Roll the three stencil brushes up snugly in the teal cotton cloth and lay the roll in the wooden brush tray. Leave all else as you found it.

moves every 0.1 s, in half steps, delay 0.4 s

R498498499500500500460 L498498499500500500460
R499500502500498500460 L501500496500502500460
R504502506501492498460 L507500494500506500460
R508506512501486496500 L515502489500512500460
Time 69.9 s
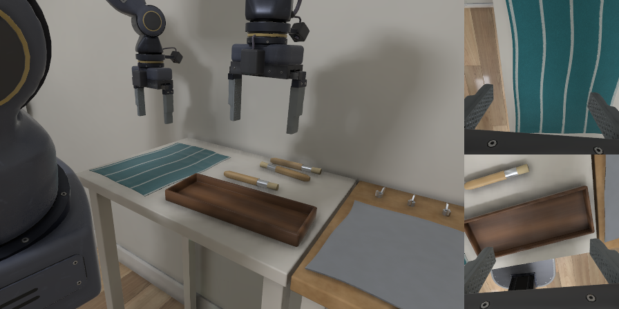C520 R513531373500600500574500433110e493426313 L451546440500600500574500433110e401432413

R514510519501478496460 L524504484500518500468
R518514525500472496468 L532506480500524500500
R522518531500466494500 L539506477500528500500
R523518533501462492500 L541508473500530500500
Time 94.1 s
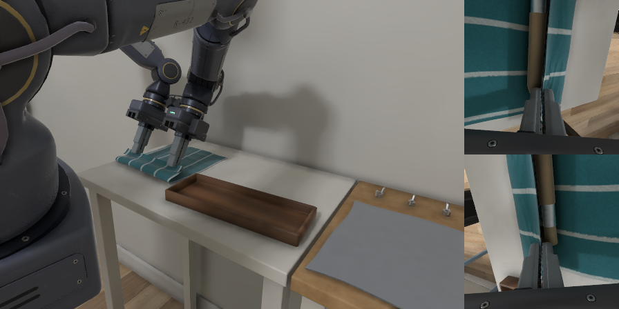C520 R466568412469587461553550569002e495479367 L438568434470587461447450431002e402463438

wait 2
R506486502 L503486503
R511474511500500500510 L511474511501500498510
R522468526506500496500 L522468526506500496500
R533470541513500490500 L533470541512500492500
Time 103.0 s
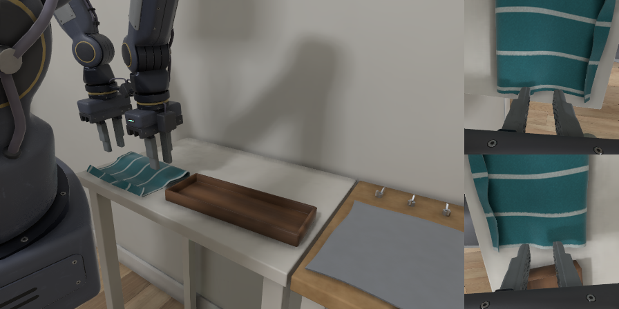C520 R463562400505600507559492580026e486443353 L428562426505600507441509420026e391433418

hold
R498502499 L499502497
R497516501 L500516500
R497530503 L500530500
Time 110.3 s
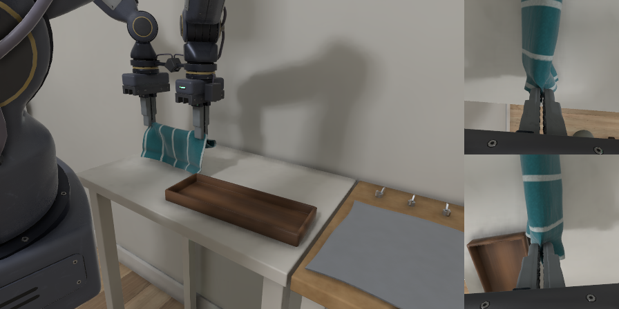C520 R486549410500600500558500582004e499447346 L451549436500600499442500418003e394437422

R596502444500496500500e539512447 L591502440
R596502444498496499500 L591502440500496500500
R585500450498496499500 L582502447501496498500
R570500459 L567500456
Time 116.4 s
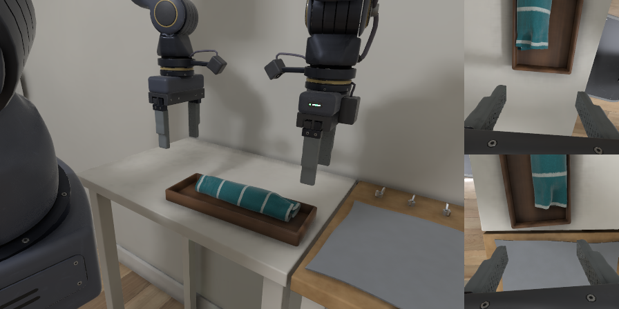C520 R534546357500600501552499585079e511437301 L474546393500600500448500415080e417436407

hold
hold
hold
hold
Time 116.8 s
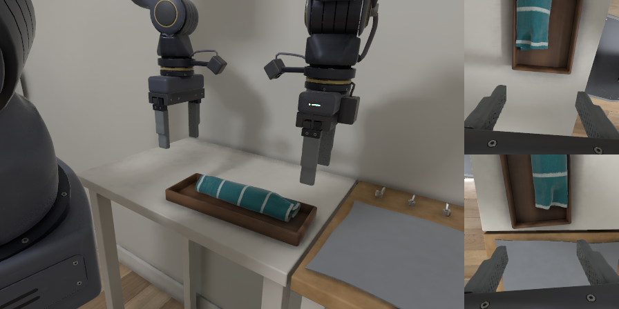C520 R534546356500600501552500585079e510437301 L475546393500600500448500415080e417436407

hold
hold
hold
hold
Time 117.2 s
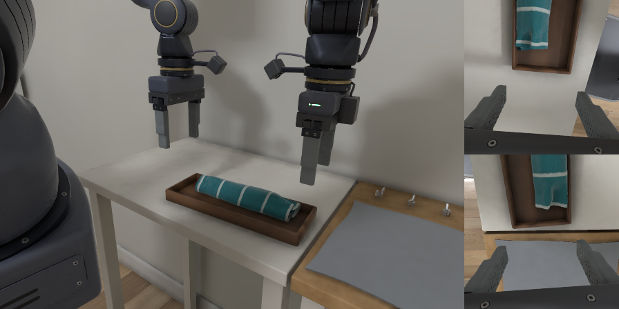C520 R534546356500600501552500585079e510437301 L475546393500600500448500415080e417436407

done
